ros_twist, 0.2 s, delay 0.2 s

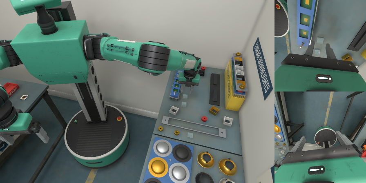R 577 39 1115, 0 0 -100, 0 -100 0, 110. L 159 702 860, 1 0 -100, 27 96 0, 41. Base. Camera 880 430 1633, -69 -2 -72, 3 100 -6

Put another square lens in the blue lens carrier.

right_twist: {linear: {x: 0.000, y: 0.000, z: 0.000}, angular: {x: 0.00, y: 0.00, z: 0.00}}
right_gripper: {position: 0.110}
left_twist: {linear: {x: 0.001, y: -0.002, z: -0.056}, angular: {x: 0.00, y: 0.00, z: 0.00}}
left_gripper: {position: 0.041}
cmd_vel: {linear: {x: 0.000, y: 0.000}, angular: {z: 0.00}}
